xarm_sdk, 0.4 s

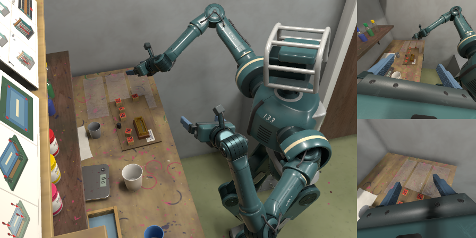R 514 -510 200, 48 -68 -55, -82 -56 -3, 83. L 396 116 453, 17 -92 -36, -96 -7 -27, 110. Base. Camera 677 973 1387, -16 -68 -72, -97 25 -1
right.set_servo_cartesian([513.8, -509.7, 199.6, -177.4, -56.4, -57.8])
right.set_gripper_position(640)
left.set_servo_cartesian([395.9, 116.5, 452.7, -143.4, -63.2, -119.4])
left.set_gripper_position(850)
base.move(0.0, 0.0, 0.0)

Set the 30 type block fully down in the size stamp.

right.set_servo_cartesian([529.0, -493.6, 121.2, -179.2, -46.7, -78.5])
right.set_gripper_position(416)
left.set_servo_cartesian([395.9, 116.2, 453.1, -143.4, -63.2, -119.5])
